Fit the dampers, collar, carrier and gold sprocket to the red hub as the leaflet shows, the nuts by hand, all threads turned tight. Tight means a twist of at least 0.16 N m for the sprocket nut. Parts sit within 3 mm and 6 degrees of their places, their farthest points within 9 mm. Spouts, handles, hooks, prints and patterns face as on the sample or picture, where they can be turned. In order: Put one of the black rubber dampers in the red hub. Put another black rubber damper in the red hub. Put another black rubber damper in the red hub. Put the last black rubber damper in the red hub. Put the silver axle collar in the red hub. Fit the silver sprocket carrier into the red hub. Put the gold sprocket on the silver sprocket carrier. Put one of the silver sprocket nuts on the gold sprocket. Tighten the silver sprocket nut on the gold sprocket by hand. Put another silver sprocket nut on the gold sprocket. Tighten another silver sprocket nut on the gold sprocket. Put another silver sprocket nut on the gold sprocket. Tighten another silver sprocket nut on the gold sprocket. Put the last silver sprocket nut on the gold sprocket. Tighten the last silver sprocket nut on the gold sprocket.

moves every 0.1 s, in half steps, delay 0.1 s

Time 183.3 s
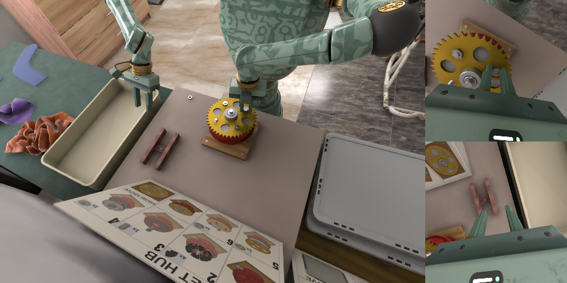C560 R423645369477590462413499550041e411580456 L515654367500600500597500477018e578571349

hold
L502502500500472500510
L502502500500440500507
L502502500500414500500
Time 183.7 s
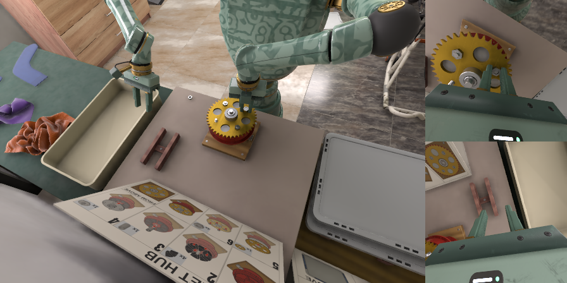C560 R423645370477590462413499550041e411580456 L515654367500600500600500490027e578572349

L500498500500396500500
L500498500500388500500
L502498502500388500500
L500498502498390502500
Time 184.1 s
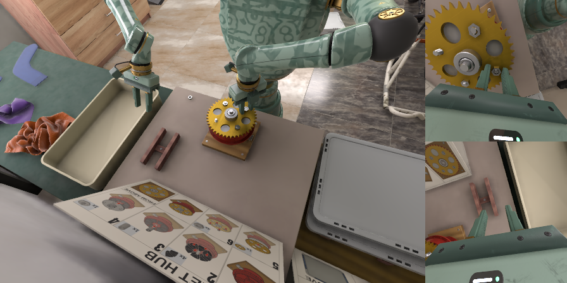C560 R423645369477590462413499550041e411580456 L515654367500600501578499563025e579576348

L500498500498390500500
L500498500500390500500
L500500500500390502500
L500500502500390502500
